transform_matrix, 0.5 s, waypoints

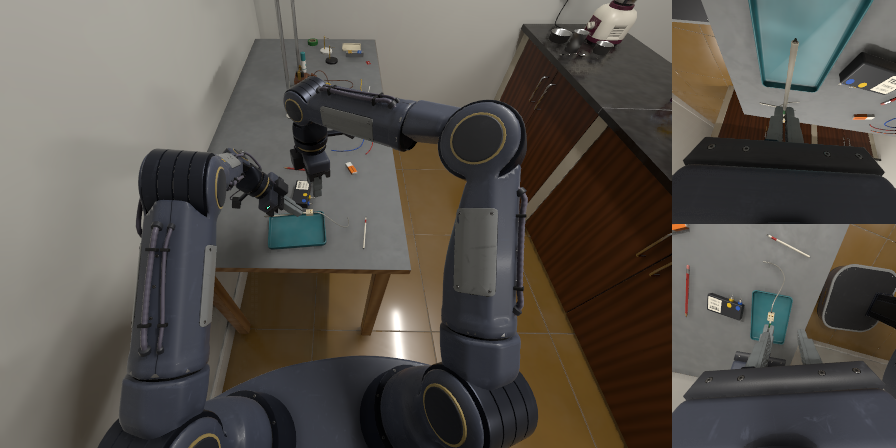R 553 -30 251, 3 1 -100, -98 -22 -3, 38. L 590 24 116, -5 -62 -78, 100 -4 -4, 4. Camera 48 -11 767, 59 -9 -80, -14 -99 0
right matrix: 0.216 -0.976 0.027 0.553 -0.976 -0.215 0.005 -0.030 0.001 -0.028 -1.000 0.251; gripper: 0.038
left matrix: 0.008 0.998 -0.055 0.590 0.783 -0.040 -0.621 0.024 -0.622 -0.038 -0.782 0.116; gripper: 0.004

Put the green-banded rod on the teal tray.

right matrix: 0.213 -0.977 0.023 0.553 -0.977 -0.213 0.002 -0.030 0.002 -0.023 -1.000 0.250
left matrix: 0.010 0.999 -0.050 0.599 0.781 -0.039 -0.623 0.012 -0.624 -0.033 -0.781 0.054; gripper: 0.000
